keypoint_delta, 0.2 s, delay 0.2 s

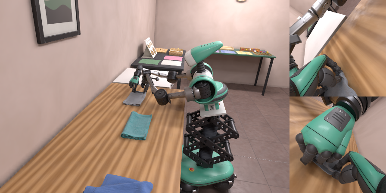R -73 720 1835, -17 98 -11, -20 -15 -97, 2, tips 16 33 126, 24 49 125, 8 51 126, -10 40 60, -21 40 54. L 25 722 1821, -23 97 -8, -21 -13 -97, 0, tips 13 -36 125, 24 -51 126, 8 -51 126, -10 -40 61, -21 -39 55. Base. Camera 1540, 1 39 92, 100 -3 0

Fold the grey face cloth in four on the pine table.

R500496499499499497501500506t502528490i497491495m496487494r500501497l500501498 L497495498503500504501499495t504476491i497510496m497512494r500499497l500499497 B500500500
